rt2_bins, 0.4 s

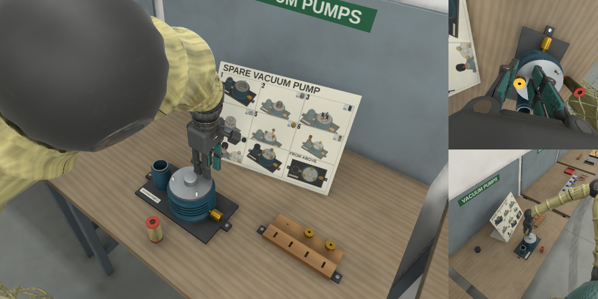R 681 -362 1019, 0 0 -100, -100 -1 0, 29. Base. Camera 236 -740 1653, 58 42 -70, 60 -80 2

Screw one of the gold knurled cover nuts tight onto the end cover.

0 134 154 128 128 128 128 189 128 128 128
